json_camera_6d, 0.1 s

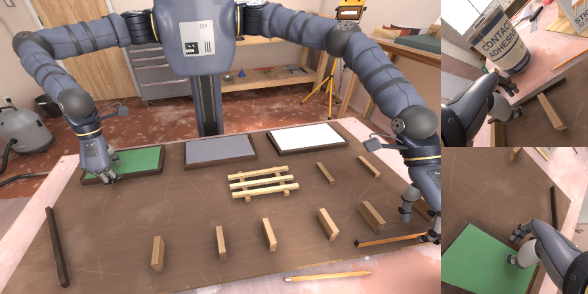R -322 69 622, 0 44 90, 15 89 -43, 31, tips 15 24 125, 24 70 125, 6 70 125, -10 40 66, -21 39 59. L 420 171 430, 8 86 51, -12 -50 86, 31, tips 15 -24 124, 24 -70 125, 6 -70 125, -10 -40 66, -21 -39 60. Base. Camera 482, -6 -78 -63
{"right": {"position": [-0.322, 0.069, 0.622], "rotation": [0.989, -0.131, 0.064, 0.146, 0.889, -0.433], "gripper": 0.031, "thumb": [0.015, 0.024, 0.125], "index": [0.024, 0.070, 0.125], "middle": [0.006, 0.070, 0.125], "ring": [-0.010, 0.040, 0.066], "little": [-0.021, 0.039, 0.059]}, "left": {"position": [0.420, 0.171, 0.430], "rotation": [-0.990, 0.129, -0.062, -0.119, -0.502, 0.857], "gripper": 0.031, "thumb": [0.015, -0.024, 0.124], "index": [0.024, -0.070, 0.125], "middle": [0.006, -0.070, 0.125], "ring": [-0.010, -0.040, 0.066], "little": [-0.021, -0.039, 0.060]}, "base": [0.000, 0.000, 0.000]}

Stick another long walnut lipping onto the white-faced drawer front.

{"right": {"position": [-0.323, 0.063, 0.618], "rotation": [0.989, -0.132, 0.064, 0.146, 0.889, -0.433], "gripper": 0.030, "thumb": [0.015, 0.024, 0.125], "index": [0.023, 0.070, 0.126], "middle": [0.006, 0.070, 0.125], "ring": [-0.010, 0.040, 0.066], "little": [-0.021, 0.039, 0.059]}, "left": {"position": [0.422, 0.177, 0.434], "rotation": [-0.990, 0.127, -0.058, -0.115, -0.502, 0.857], "gripper": 0.023, "thumb": [0.015, -0.029, 0.124], "index": [0.024, -0.065, 0.125], "middle": [0.006, -0.066, 0.125], "ring": [-0.010, -0.040, 0.066], "little": [-0.021, -0.039, 0.060]}, "base": [0.000, 0.000, 0.000]}
